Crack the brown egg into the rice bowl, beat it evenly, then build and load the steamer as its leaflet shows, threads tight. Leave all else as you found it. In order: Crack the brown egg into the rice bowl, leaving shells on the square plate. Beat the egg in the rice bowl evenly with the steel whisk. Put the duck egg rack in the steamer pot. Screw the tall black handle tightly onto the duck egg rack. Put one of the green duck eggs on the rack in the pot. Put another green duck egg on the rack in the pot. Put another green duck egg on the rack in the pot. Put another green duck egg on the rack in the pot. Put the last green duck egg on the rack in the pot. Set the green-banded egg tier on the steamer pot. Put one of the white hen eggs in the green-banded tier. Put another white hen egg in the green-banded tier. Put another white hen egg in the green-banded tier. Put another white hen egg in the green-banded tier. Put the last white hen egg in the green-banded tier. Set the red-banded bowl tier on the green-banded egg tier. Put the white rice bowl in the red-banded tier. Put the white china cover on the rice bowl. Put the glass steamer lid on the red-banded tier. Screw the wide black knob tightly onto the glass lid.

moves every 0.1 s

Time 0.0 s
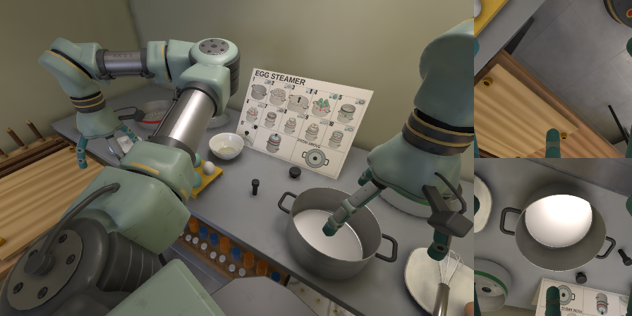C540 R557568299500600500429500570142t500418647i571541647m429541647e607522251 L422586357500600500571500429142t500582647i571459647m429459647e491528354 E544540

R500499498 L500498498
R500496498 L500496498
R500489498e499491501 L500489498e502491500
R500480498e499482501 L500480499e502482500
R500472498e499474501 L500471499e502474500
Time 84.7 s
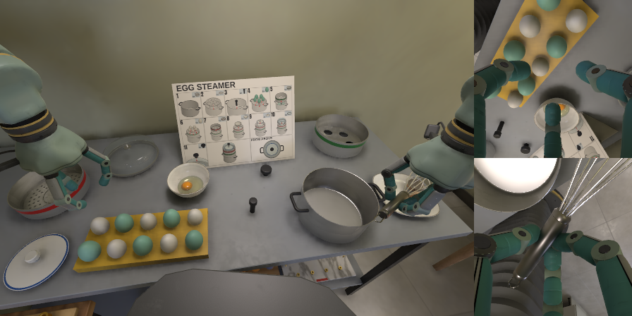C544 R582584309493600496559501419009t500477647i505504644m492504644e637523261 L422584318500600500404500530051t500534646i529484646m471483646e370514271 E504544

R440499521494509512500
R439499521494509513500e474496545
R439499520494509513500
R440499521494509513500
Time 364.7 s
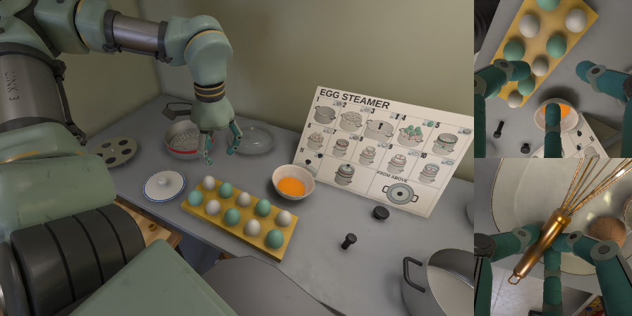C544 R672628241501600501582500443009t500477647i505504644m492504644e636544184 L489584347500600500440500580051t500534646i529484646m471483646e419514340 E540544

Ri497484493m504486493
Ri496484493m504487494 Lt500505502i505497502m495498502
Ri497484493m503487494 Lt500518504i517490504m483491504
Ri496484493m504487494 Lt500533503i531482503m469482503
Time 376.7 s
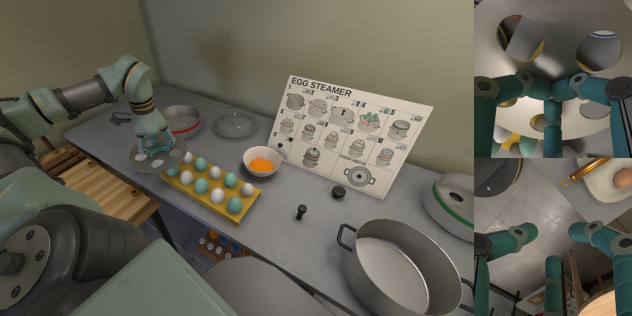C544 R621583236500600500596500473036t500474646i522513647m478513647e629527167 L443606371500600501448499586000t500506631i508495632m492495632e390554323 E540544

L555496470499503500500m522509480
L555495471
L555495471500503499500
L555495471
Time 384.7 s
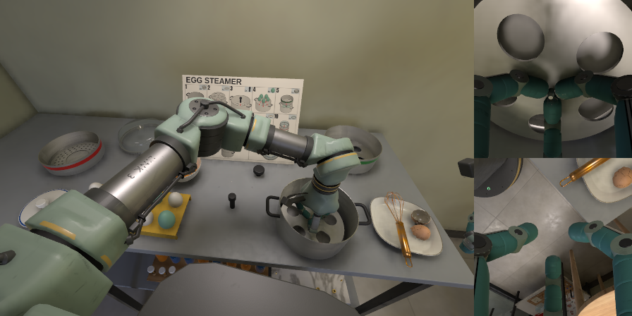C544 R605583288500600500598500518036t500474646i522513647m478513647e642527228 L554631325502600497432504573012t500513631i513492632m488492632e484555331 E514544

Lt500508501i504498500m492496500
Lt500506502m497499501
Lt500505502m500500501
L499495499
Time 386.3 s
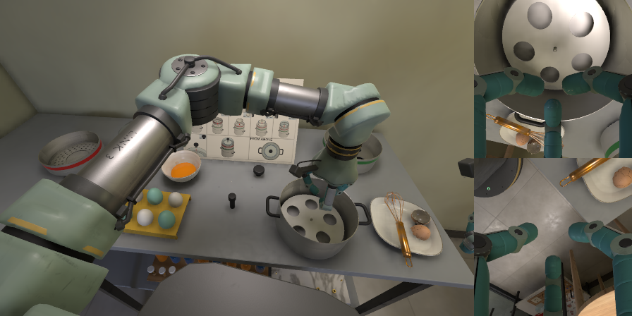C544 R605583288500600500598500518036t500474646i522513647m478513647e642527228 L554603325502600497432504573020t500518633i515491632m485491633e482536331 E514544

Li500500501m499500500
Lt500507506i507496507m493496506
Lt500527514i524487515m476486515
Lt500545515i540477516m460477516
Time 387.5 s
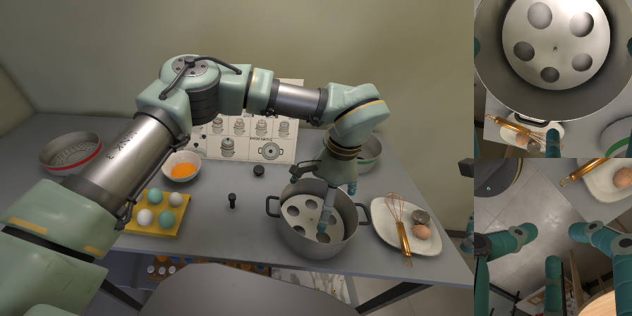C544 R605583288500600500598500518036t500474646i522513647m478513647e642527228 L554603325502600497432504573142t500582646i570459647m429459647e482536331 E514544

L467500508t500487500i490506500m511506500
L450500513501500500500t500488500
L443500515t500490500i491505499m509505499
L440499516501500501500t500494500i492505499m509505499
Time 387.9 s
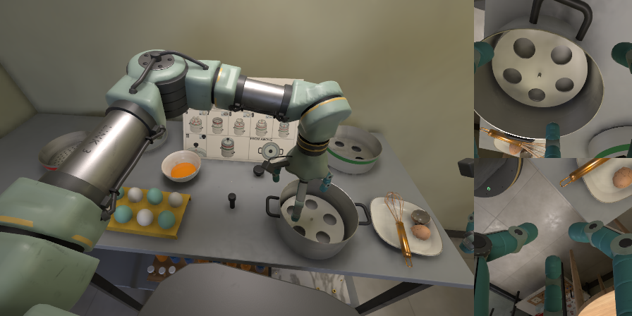C544 R605583288500600500598500518036t500474646i522513647m478513647e642527228 L538604330502600498432503573120t500567647i559466647m441466647e469536335 E514544

L440500515t500495500i491505500m509506500
L441501515501500502500t500496500i490506500m510506500
L441502515t500494500i490506500m510506500
L441505515501500501500t500493500i490506500m510506500
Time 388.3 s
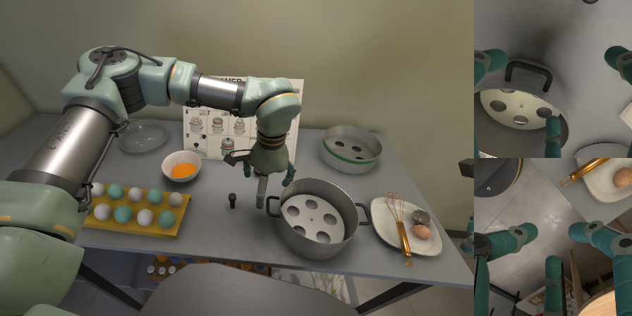C544 R605583287500600500598500518036t500474646i522513647m478513647e643527228 L518605336501600499432502573097t500561647i547473647m453473647e449535337 E514544

L441507515501500501500t500492500i490506500m510506500
L447509513t500492500i490506500m510506500
L456508511501500501500t500492500i490506500m510506500
L473505506t500492500i489506500m510506500
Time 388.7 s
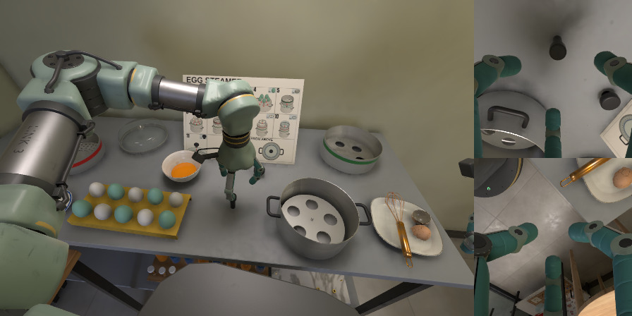C544 R605583287500600500598500518036t500474646i522513647m478513647e643527228 L500608341500600500432501573073t500551647i536480647m464479647e432536336 E514544

Lt500491500i489506500m510506500
Lt500489500i495502500m505503500
Lt500488500i495503500m505503500
Lt500488500
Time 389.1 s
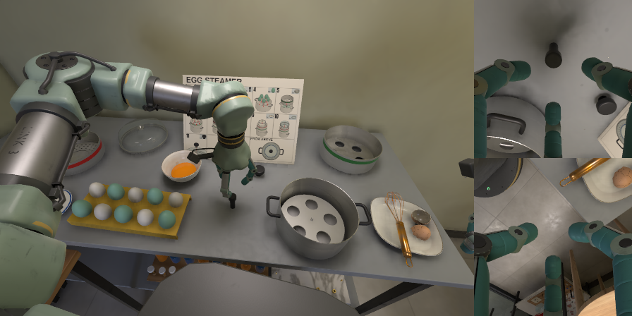C544 R605583287500600500598500518036t500474646i522513647m478513647e643527228 L499608341500600500432500573052t500538647i528484647m472484647e429536335 E514544

Lt500497499i495503499m505503499
Lt500488496i483510493m517510493
Lt500496499i496502499m504502499
Lt500488497i489506495m511506495
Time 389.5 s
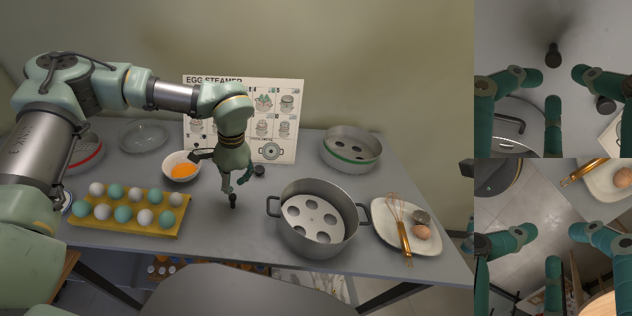C544 R605583287500600500598500518036t500474646i522513647m478513647e643527228 L499608341500600500432500573031t500529645i518490644m482490644e430536335 E514544

L499501499t500501502i509495503m491495503
L498511499t500502502
L497524499
L497532499
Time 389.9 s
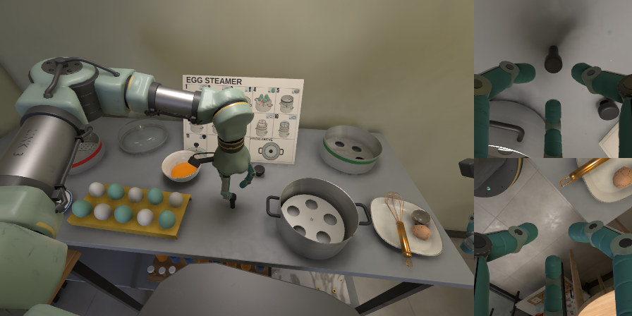C544 R605583288500600500598500518036t500474646i522513647m478513647e643527228 L499612341500600500432500573041t500529647i525486646m475486646e430538336 E514544

L497533499
L498527499
L499521499
L499512499
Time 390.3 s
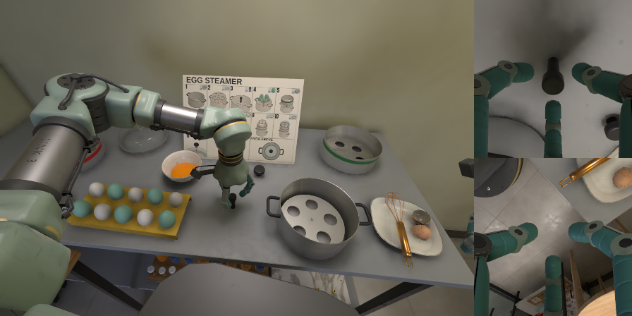C544 R605583287500600500598500518036t500474646i522513647m478513647e643527228 L498623341500600500432500573043t500530647i526485646m474485646e430545336 E514544

hold
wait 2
Lt500495500i497501501m503501501
Li496502501m503502501
Lt500495500i496502500m504502500
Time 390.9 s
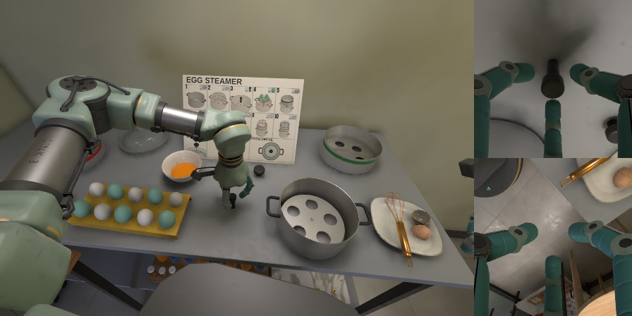C544 R605583287500600500598500518036t500474646i522513647m478513647e643527228 L498624341500600500432500573041t500527647i525485647m475486647e430546336 E514544

Lt500495500i495503500m505503500
Lt500495500i495503500m505503500
Lt500495500i495503500m505503500
Lt500495500i495503500m505503500
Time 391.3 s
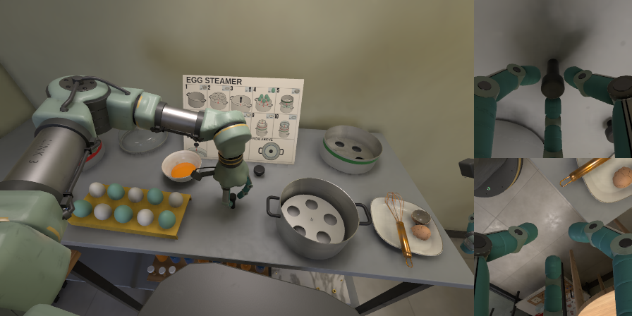C544 R605583287500600500598500518036t500474646i522513647m478513647e643527228 L498624341500600500432500573027t500520647i519489647m481489647e430546336 E514544

Lt500495500i495503500m505503500
Lt500495500i495503500m505503500
Lt500499500i497502500m501500500
Lt500490495i487508493m513508493
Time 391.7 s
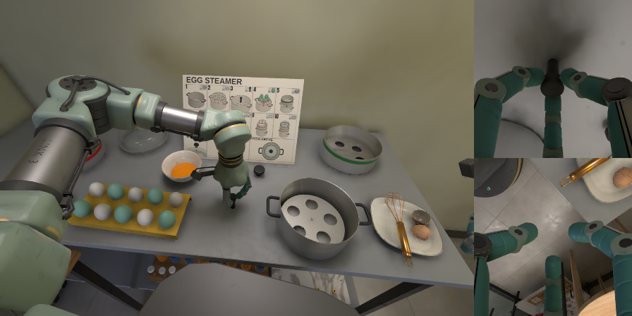C544 R605583287500600500598500518036t500474646i522513647m478513647e643527228 L498624341500600500432500573020t500517648i516491648m483490648e430546336 E514544

Lt500481489i476514483m525514483
Lt500477486i472516479m529517479
Lt500482490i477513484m524514484
Li478513485
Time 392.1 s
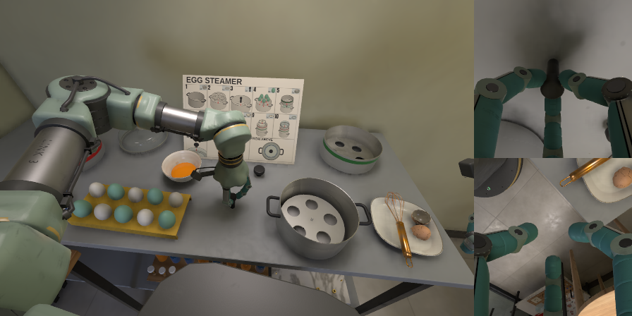C544 R605583287500600500598500518036t500474646i522513647m478513647e643527228 L498624341500600500432500573017t500515646i514492646m485491647e430546336 E514544

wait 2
L500485499
L503471498500499500500
L514456495500494500500
L526451491500489500500
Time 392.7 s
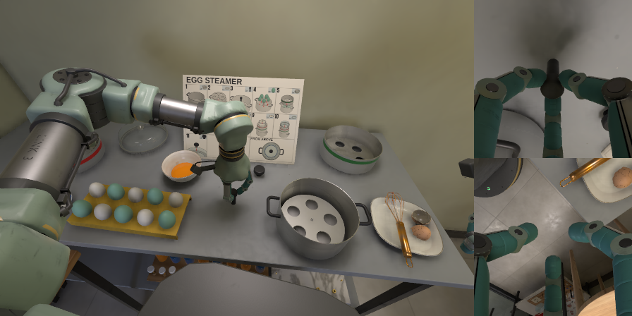C544 R605583287500600500598500518036t500474646i522513647m478513647e643527228 L499618341500600500431500573017t500515646i514492646m485491647e431542336 E514544

L538449488500485500500
L544450487500482500500
L550456485500480500500
L554465484500478500500
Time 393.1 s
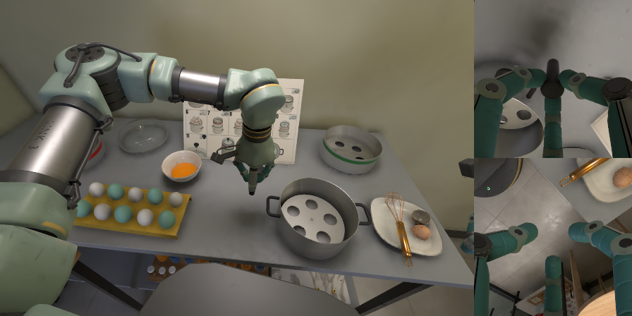C544 R605583287500600500598500518036t500474646i522513647m478513647e643527228 L514599337500600500417500556017t500515646i514492646m485491647e444533337 E514544

L556478482500477500500
L558487482500477500500
L558493482500476499500
L558497482500476499500t500483491i477512485
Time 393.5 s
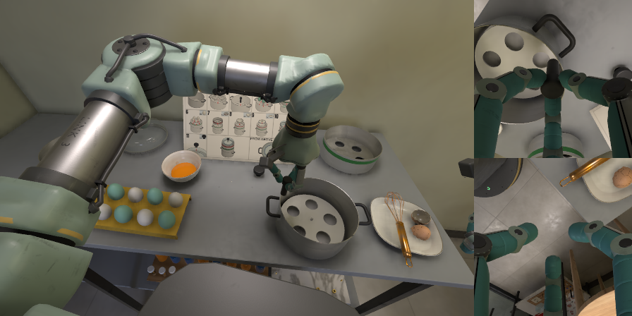C544 R605583288500600500598500518036t500474646i522513647m478513647e643527228 L535593330499600500405499531017t500515646i514492646m485491647e465531335 E514544

L556505483501477499500
L551514484501480500500
L534528488500486500500t500482490i476513484m525515483
L516535494t500479488i473515481m528517480
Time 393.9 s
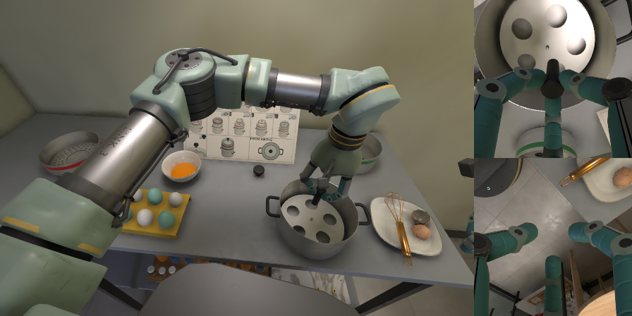C544 R605583288500600500598500518036t500474646i522513647m478513647e642527228 L553598325499600500400499506017t500515646i514492646m485491647e483535331 E514544

L502529498t500482490i476513484m525515483
Lt500483491i478512485m524514484
L498502499501500499500
hold
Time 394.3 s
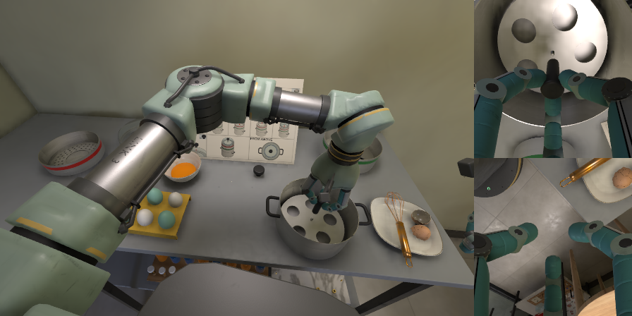C544 R605583288500600500598500518036t500474646i522513647m478513647e642527228 L554605325500600500400500504017t500515646i514492646m485491647e484540331 E514544

hold
L498509499500500499500
L497518500499500498500
L496524500
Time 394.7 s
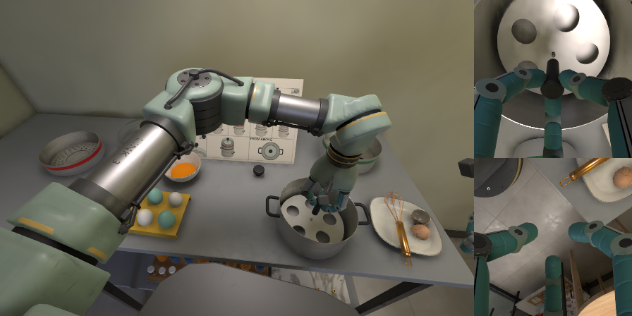C544 R605583288500600500598500518036t500474646i522513647m478513647e642527228 L554608325500600500400501504017t500515646i514492646m485491647e483543332 E514544

L497521501
L498516499
L499511499
hold
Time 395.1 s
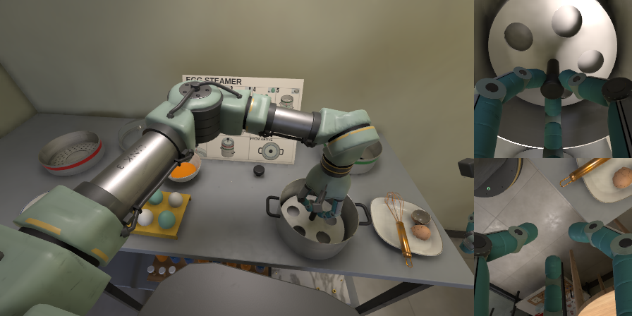C544 R605583288500600500598500518036t500474646i522513647m478513647e643527228 L554614325501600499400501504017t500515646i514492646m485491646e483547332 E514544

L499504499t500481489i475514482m526516481
Lt500478488i472515480m529517479
Lt500476486i469516477m531519476
hold
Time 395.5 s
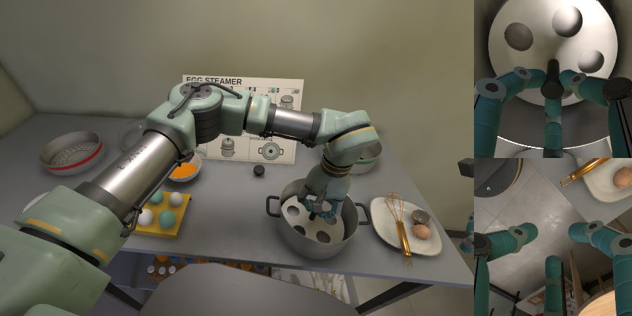C544 R605583288500600500598500518036t500474646i522513647m478513647e643527229 L554614325502600499400502504016t500515646i514492646m485492646e483547332 E514544

L499504499
Li470516477m531518476
L499503499
L498502499
L498501499
L498500499
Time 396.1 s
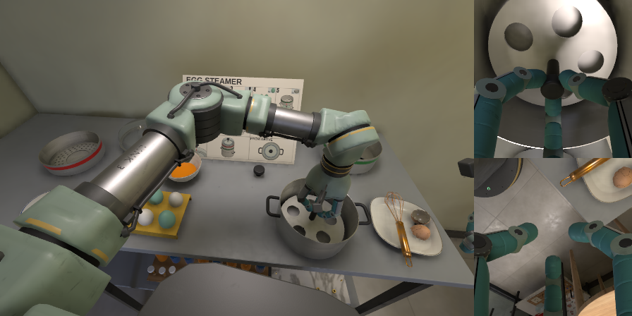C544 R605583288500600500598500518036t500474646i522513647m478513647e643527229 L554614325501600499400501504016t500515646i514492646m485492646e483547332 E514544

L499499500
L499500500
L500499500
L500498499
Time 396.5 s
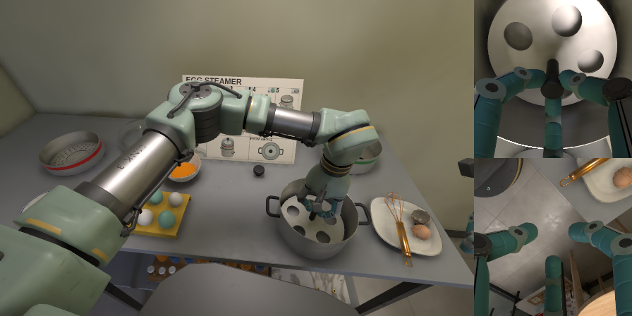C544 R605583288500600500598500518036t500474646i522513647m478513647e642527228 L554614325501600499400501504016t500515646i514492646m485491646e483547332 E514544

L499499498t499478487i472515480m529517478
L498500498t499480488i474514482m528516480
L498502499
L498503500
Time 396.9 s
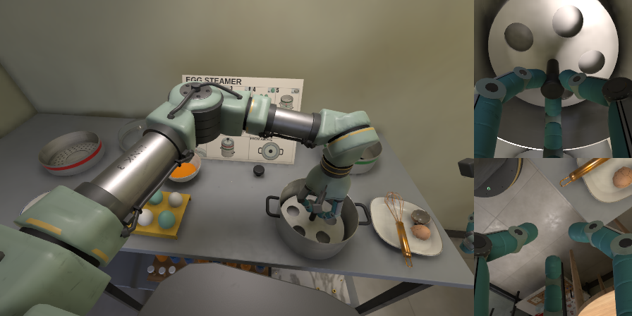C544 R605583288500600500598500518036t500474646i522513647m478513647e642527228 L554615325501600499400501504016t500515646i514492646m485491646e483547332 E514544

L498503500
L499503499500500499500
L499503499
L499503499
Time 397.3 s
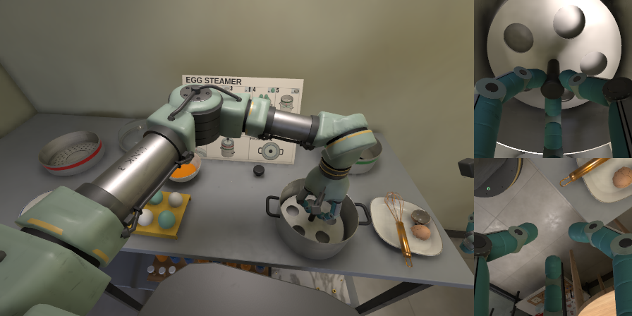C544 R605583288500600500598500518036t500474646i522513647m478513647e642527228 L554616325502600499400502504016t500515646i514492646m485491646e482549332 E514544

L499504499500500499500t499478488i472514481m529517479
Lt499476486i470516477m531518475
L499504499t499476486
Lt499476486
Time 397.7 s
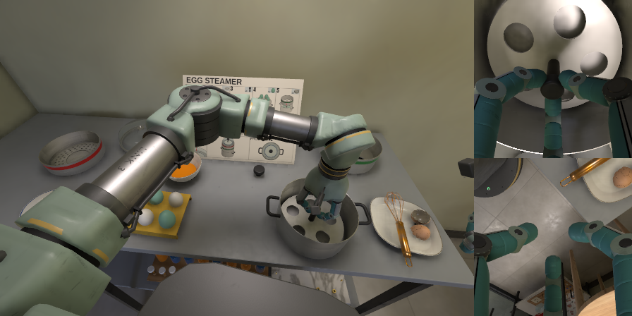C544 R605583288500600500598500518036t500474646i522513647m478513647e643527229 L554616325503600499400503504016t500515645i514492646m485491646e482549333 E514544

L499503499t499476486m531518476
L499502499
hold
L499499499
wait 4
L499499499
L499498499501500502500
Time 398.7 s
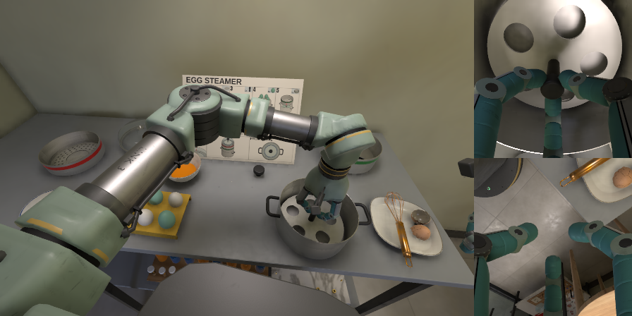C544 R605583288500600500598500518036t500474646i522513647m478513647e642527228 L554616325503600499400503504016t500515646i514492646m485491646e482549332 E514544

L499498499501505503500
L499499499501522502500
L499500500500539501500
L499502500500551500500
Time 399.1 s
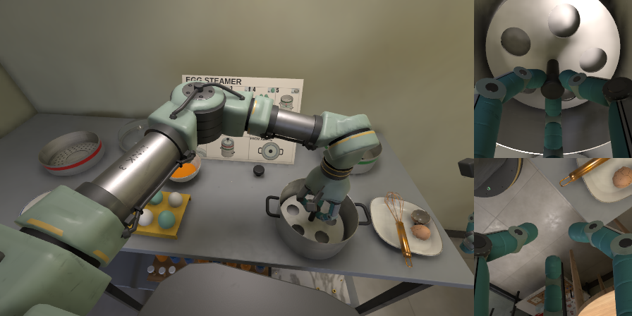C544 R605583288500600500598500518036t500474646i522513647m478513647e642527228 L554616325500600500403500525016t500515646i514492646m485492646e484547332 E514544

L499502500500554500500
L499502500500549500500
L499501500500538500500
L499501500500527500500
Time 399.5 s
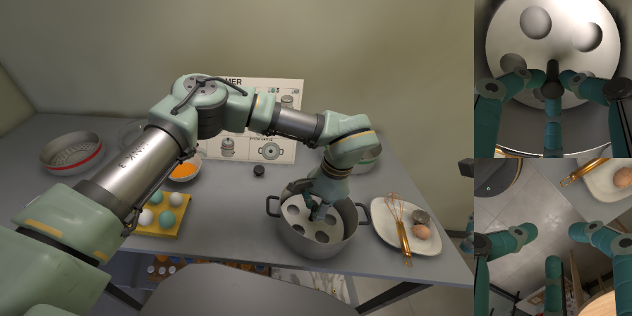C544 R605583288500600500598500518036t500474646i522513647m478513647e643527229 L554616326500600500430500571016t500515646i514492646m485492646e485544331 E514544

L499502499500520500500
L499502499500518500500
L499501499500517500500
L499501500500518500500
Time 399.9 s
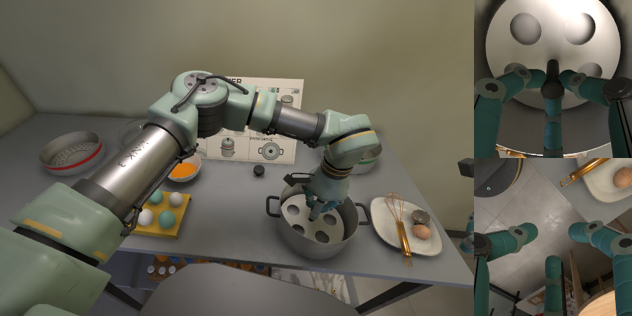C544 R605583288500600500598500518036t500474646i522513647m478513647e643527229 L554616326500600500453500588016t500515646i514492646m485492646e485543331 E514544

L499501500500520500500
L499502500500531500500
L499502500500543499500
L499501500500552499500
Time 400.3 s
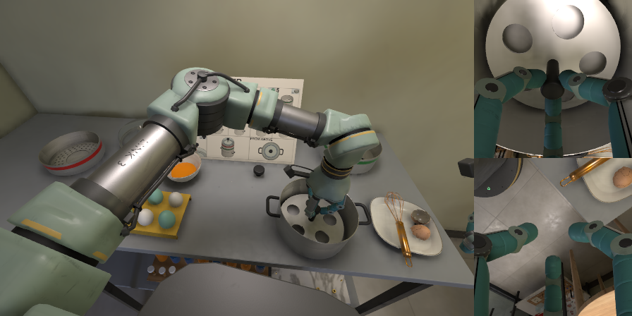C544 R605583288500600500598500518036t500474646i522513647m478513647e643527229 L554616326500600500485500599016t500515646i514492646m485492646e485541331 E514544

L500501500500554499500
L500501499500550500500
L500502499501539500500
L499501499501528500500
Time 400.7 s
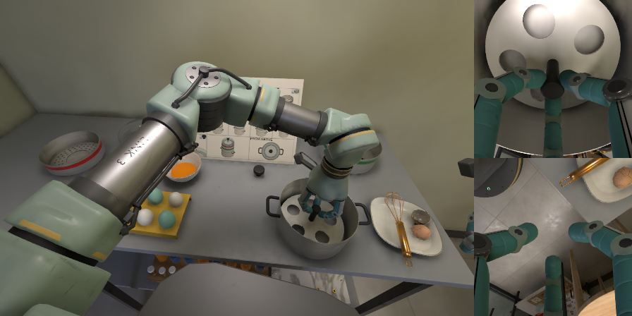C544 R605583288500600500598500518036t500474646i522513647m478513647e643527228 L554616326500600500544500590016t500515646i514492646m485492646e486539330 E514544

L499501499500520500500
L499501499500518500500
L499501499500517500500
L499502499500518500500
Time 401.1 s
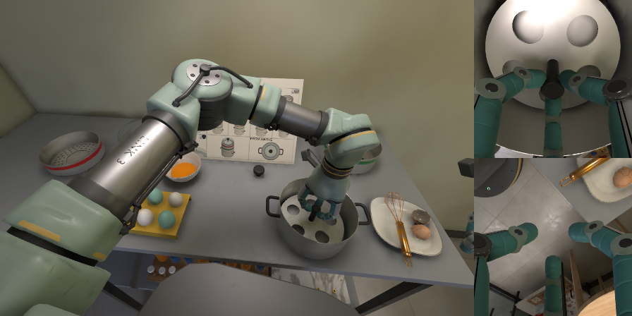C544 R605583288500600500598500518036t500474646i522513647m478513647e642527228 L554616326500600500564500577016t500515646i514492646m485492646e486538330 E514544

L499502499500520500500
L499501499500530500500
L499501499500542499500
L500502499500551499500
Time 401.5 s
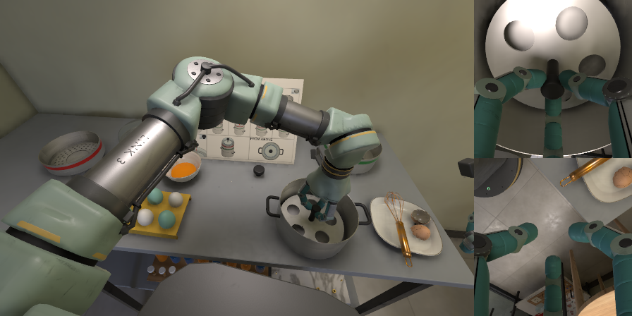C544 R605583288500600500598500518036t500474646i522513647m478513647e643527229 L554616326500600500586500552016t500515646i514492646m485492646e487537330 E514544

L500502498500554500500
L500502498500555500500
L499501498500555500500
L499501498500555500500
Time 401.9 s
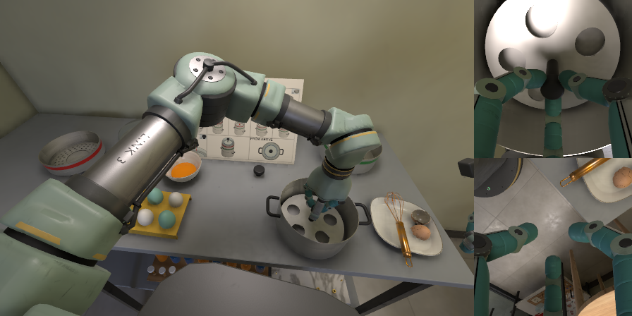C544 R605583288500600500598500518036t500474646i522513647m478513647e643527229 L555616326500600500600500497016t500515645i514492646m485491646e487535329 E514544

L499502498500555499500
L499502498500555499500
L499501498500554500500
L499501498500554500500
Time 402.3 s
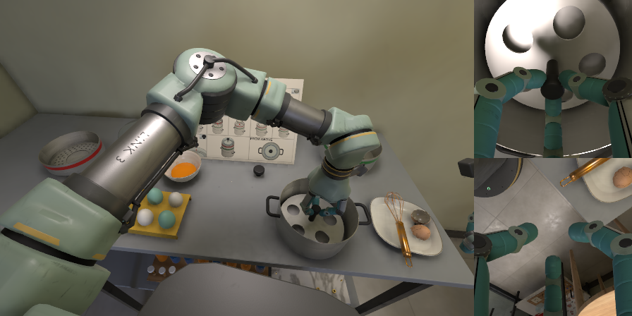C544 R605583288500600500598500518036t500474646i522513647m478513647e643527228 L555616325500600500572500430016t500515646i514492646m485492646e488534329 E514544

L499502498500555500500
L498502498499555500500t499476486i470516478
L498501498500555500500t499477486
L498501498500555500500t499476486
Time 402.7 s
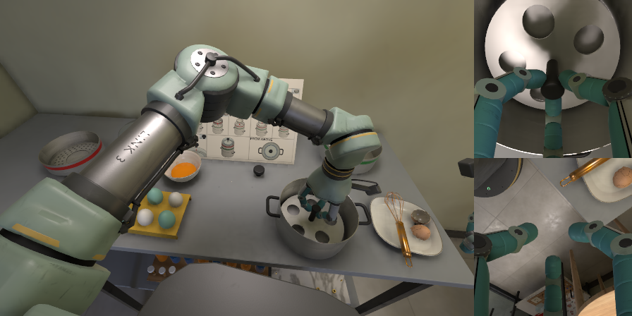C544 R605583288500600500598500518036t500474646i522513647m478513647e643527229 L554616325500600500514500401016t500515646i513492646m485492646e488532328 E514544

L498501498500555500500t499476486
L498502498499555500500t499476486
L498502498499555500500t499476486
L498502499500554500500t499476486
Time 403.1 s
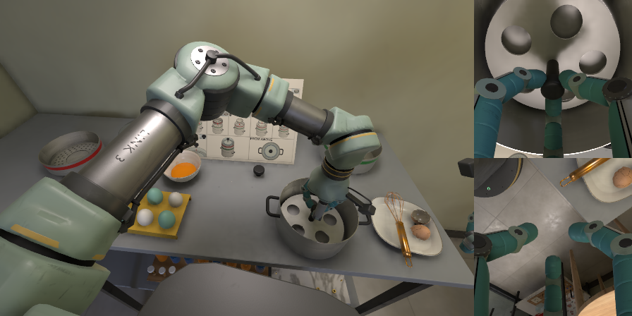C544 R605583288500600500598500518036t500474646i522513647m478513647e643527229 L554616325500600500450500413016t500515646i513492646m485492646e488532328 E514544

L498501499500540500500t499476486
L498501499500522500500t499476486
Lt499476486
Lt499476486i471516478
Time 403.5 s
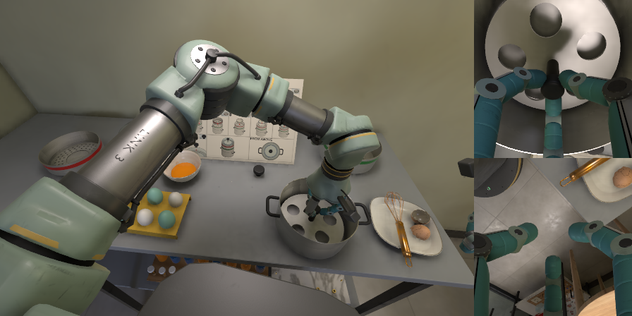C544 R605583288500600500598500518036t500474646i522513647m478513647e642527229 L554616325500600500423500436016t500515646i513492646m485492646e488531328 E514544

Lt499476486m532518475
L499499499500500500500t499480489i474514482m528516480
Lt500491496i488506494m513507493
Lt500501500i500499500m500500501
Lt500502500i501499500m499499500
Lt500503500i502499500m498499500
Lt500503499i503498499m497498499
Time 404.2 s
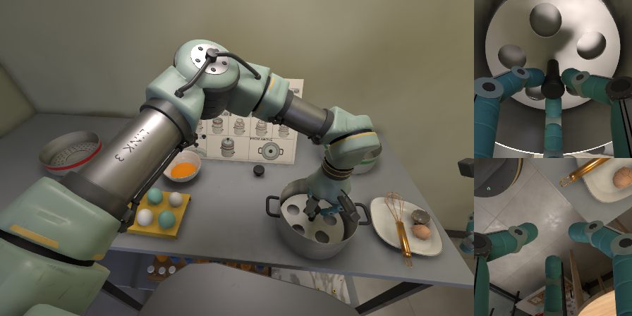C544 R605583288500600500598500518036t500474646i522513647m478513647e642527228 L554616325500600500423500437022t500519646i516491646m482490646e488531328 E514544

Lt500505500i505497500m496497500
Lt500505500i505497500m496497500
Lt500504501i504498501m498498501
L498498499
hold
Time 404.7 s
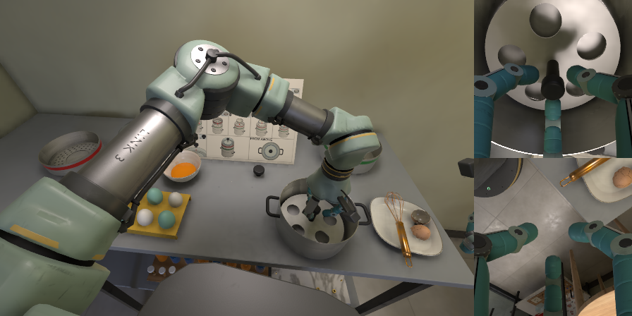C544 R605583288500600500598500518036t500474646i522513647m478513647e642527228 L554616325500600500423500437033t500524646i521488646m478487647e488531328 E514544

L498497499
L499495499500498500500
L499495499500481500500
L499496499500459500500
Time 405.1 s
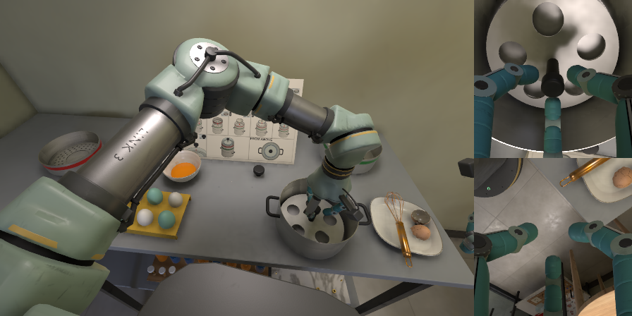C544 R605583288500600500598500518036t500474646i522513647m478513647e642527228 L554615325500600500426500433033t500524647i521488647m478487647e488530327 E514544

L499499499500442500500
L499499499500435500500
L499499499500433500500
L499498499500432500500
